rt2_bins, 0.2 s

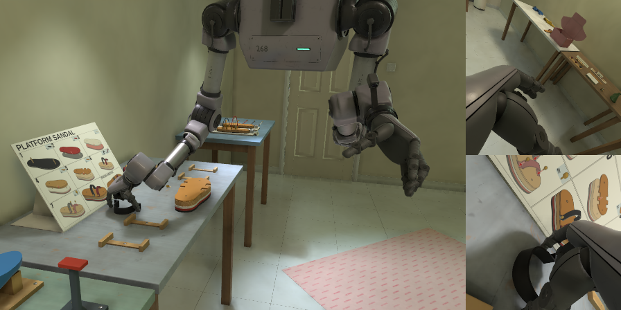R 201 -512 16, -41 -12 -91, 16 -99 6, 62, tips 15 -6 124, 25 99 125, 5 43 74, -11 40 66, -27 38 59. L 407 310 352, 84 -29 -45, -22 -95 20, 96, tips 15 12 123, 26 -105 124, 5 -106 125, -16 -106 122, -40 -102 103. Base. Camera 1069 356 526, -86 -44 -26, -46 89 3

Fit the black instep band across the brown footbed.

0 129 128 128 121 156 127 90 128 128 128 128 128 128 128 128 128 128 128 128 128 128 128 128 128 128 128 128 128 0 128 128 128 128 128 128 128 128 128 128 128 128 128 128 128 128 128 128
